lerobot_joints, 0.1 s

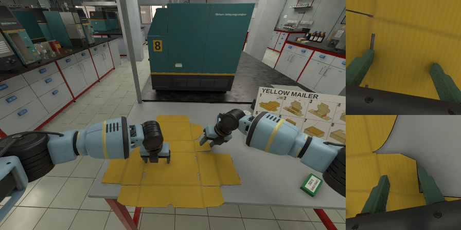R joints 92 32 -83 75 82 -62 37, 615 -156 879, 22 31 -93, 10 -95 -30, 46. L joints 96 23 -94 91 67 -77 71, 523 81 866, 19 0 -98, 0 -100 0, 90. Torso joints 461. Base. Camera 163 1 1393, 80 2 -60, 2 -100 0
{"right_j1.pos": 91.9, "right_j2.pos": 32.4, "right_j3.pos": -83.3, "right_j4.pos": 75.1, "right_j5.pos": 81.8, "right_j6.pos": -61.8, "right_j7.pos": 37.1, "right_grip.pos": 42, "left_j1.pos": 96.2, "left_j2.pos": 23.0, "left_j3.pos": -94.1, "left_j4.pos": 91.2, "left_j5.pos": 66.9, "left_j6.pos": -77.5, "left_j7.pos": 71.3, "left_grip.pos": 82, "t1.pos": 461.3, "forward.pos": 0.0, "left.pos": 0.0, "turn_left.pos": 0.0}

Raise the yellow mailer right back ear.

{"right_j1.pos": 91.5, "right_j2.pos": 34.0, "right_j3.pos": -82.2, "right_j4.pos": 77.9, "right_j5.pos": 81.2, "right_j6.pos": -58.3, "right_j7.pos": 44.1, "right_grip.pos": 41, "left_j1.pos": 95.3, "left_j2.pos": 22.7, "left_j3.pos": -94.7, "left_j4.pos": 90.1, "left_j5.pos": 66.3, "left_j6.pos": -76.3, "left_j7.pos": 71.0, "left_grip.pos": 82, "t1.pos": 460.3, "forward.pos": 0.0, "left.pos": 0.0, "turn_left.pos": 0.0}
